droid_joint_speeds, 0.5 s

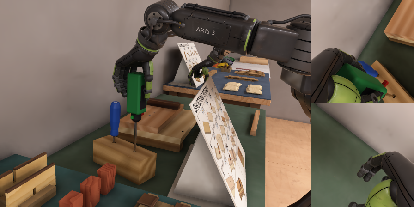R joints 81 87 -94 121 51 -56 59, 432 -397 142, 0 -1 -100, 98 -21 0, 47, tips 15 16 124, 24 77 125, 6 78 125, -10 40 67, -21 39 60. L joints 85 60 -76 74 101 -66 -28, 572 357 236, -2 1 -100, -77 64 2, 34, tips 28 -22 124, 19 -74 126, 3 -69 125, -13 -64 121, -28 -66 109. Torso joints 444. Base. Camera 399 1058 408, 17 -95 -26, -98 -19 7

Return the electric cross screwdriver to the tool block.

[0.00, 0.00, 0.00, 0.00, 0.00, 0.00, 0.00, 0.51, 0.000, 0.000, 0.000, 0.000, 0.000, 0.000, 0.000, 0.000, 0.000, 0.000, 0.000, 0.000, 0.000, 0.000, 0.000, -0.03, 0.00, 0.00, 0.01, -0.01, 0.03, 0.00, 0.80, 0.000, 0.000, 0.000, 0.000, 0.000, 0.000, 0.000, 0.000, 0.000, 0.000, 0.000, 0.000, 0.000, 0.000, 0.000, 0.000, 0.000, 0.000, 0.000]
